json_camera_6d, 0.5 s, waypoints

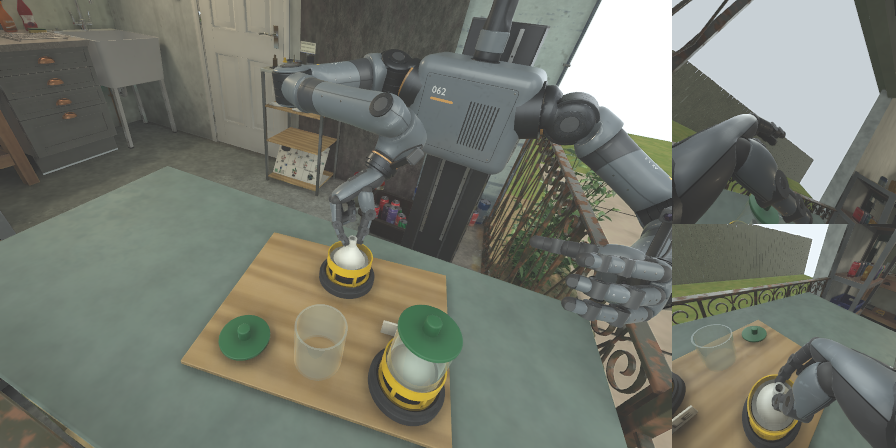R 30 26 592, 3 98 21, -100 4 -5, 3, tips 16 32 123, 25 58 124, 6 45 64, -14 43 56. L 261 37 351, -95 -25 21, 26 -19 95, 96, tips 17 13 122, 29 -106 124, 6 -107 125, -18 -107 121. Camera 1286, 9 -80 -60
{"right": {"position": [0.030, 0.026, 0.592], "rotation": [0.059, 0.211, -0.976, -0.998, 0.038, -0.053], "gripper": 0.003, "thumb": [0.016, 0.032, 0.123], "index": [0.025, 0.058, 0.124], "middle": [0.006, 0.045, 0.064], "ring": [-0.014, 0.043, 0.056]}, "left": {"position": [0.261, 0.037, 0.351], "rotation": [0.195, -0.950, -0.244, 0.255, -0.191, 0.948], "gripper": 0.096, "thumb": [0.017, 0.013, 0.122], "index": [0.029, -0.106, 0.124], "middle": [0.006, -0.107, 0.125], "ring": [-0.018, -0.107, 0.121]}}

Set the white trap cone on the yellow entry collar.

{"right": {"position": [0.030, 0.027, 0.592], "rotation": [0.059, 0.211, -0.976, -0.998, 0.037, -0.053], "gripper": 0.005, "thumb": [0.016, 0.031, 0.123], "index": [0.025, 0.061, 0.125], "middle": [0.006, 0.045, 0.064], "ring": [-0.013, 0.043, 0.056]}, "left": {"position": [0.261, 0.037, 0.351], "rotation": [0.195, -0.950, -0.244, 0.255, -0.191, 0.948], "gripper": 0.096, "thumb": [0.017, 0.013, 0.122], "index": [0.029, -0.106, 0.124], "middle": [0.006, -0.107, 0.125], "ring": [-0.018, -0.107, 0.121]}}
